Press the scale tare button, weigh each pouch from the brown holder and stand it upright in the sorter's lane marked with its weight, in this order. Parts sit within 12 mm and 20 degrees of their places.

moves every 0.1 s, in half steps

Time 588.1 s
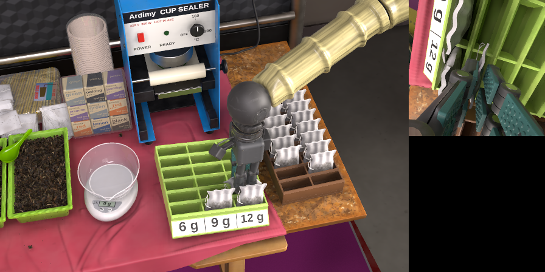C548 R519796485498600500478500597010e618708540

R507512505
R510490506
R507456505
R503428501
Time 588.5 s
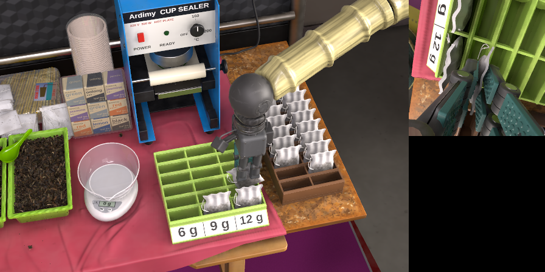C548 R521789487499600500479500598009e621706540

R498424496500500500500
R499442498499500503500
R498464501497500508500
R501480502497500515500
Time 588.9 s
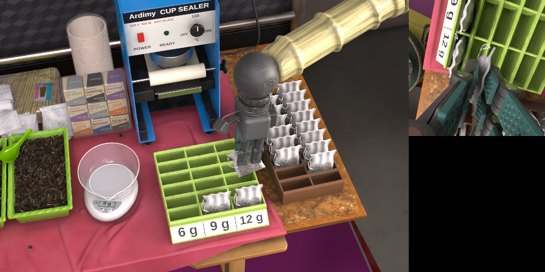C548 R521777486495600499478500598009e625702539

R504490500496500522500
R507496501492500529500
R507496501492500533500
R506496504492500533500
